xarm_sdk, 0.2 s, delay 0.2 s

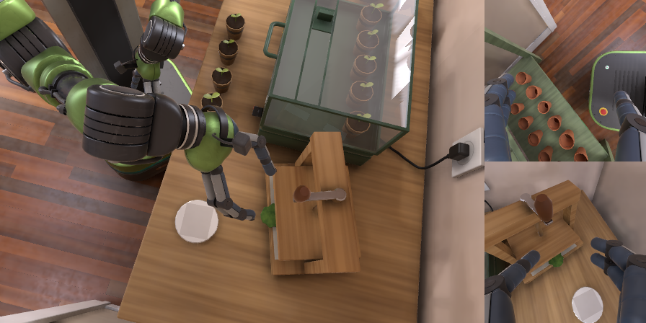R 710 45 1085, 70 31 -65, 47 -88 9, 67, tips 0 -43 146, 12 41 147, -12 41 147. L 281 -10 751, 25 -40 -88, -96 0 -27, 126, tips 0 75 145, 12 -74 147, -12 -74 147. Camera 791 -76 1593, -24 24 -94, 52 85 8
right.set_servo_cartesian([709.9, 44.9, 1084.6, 172.5, -49.3, 33.7])
right.set_gripper_position(452)
right.move_thumb(0.0, -42.6, 145.6)
right.move_index(11.5, 41.5, 146.8)
right.move_middle(-11.5, 41.5, 146.8)
left.set_servo_cartesian([281.2, -9.9, 751.2, -162.7, -22.5, -96.6])
left.set_gripper_position(850)
left.move_thumb(0.0, 75.2, 145.4)
left.move_index(11.5, -74.1, 146.5)
left.move_middle(-11.5, -74.1, 146.5)

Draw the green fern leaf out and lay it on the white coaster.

right.set_servo_cartesian([723.7, 11.0, 984.7, 174.6, -56.2, 41.6])
right.set_gripper_position(456)
right.move_thumb(0.0, -42.3, 145.6)
right.move_index(11.5, 42.3, 146.9)
right.move_middle(-11.5, 42.3, 146.9)
left.set_servo_cartesian([281.7, -10.3, 751.0, -162.7, -22.5, -96.6])
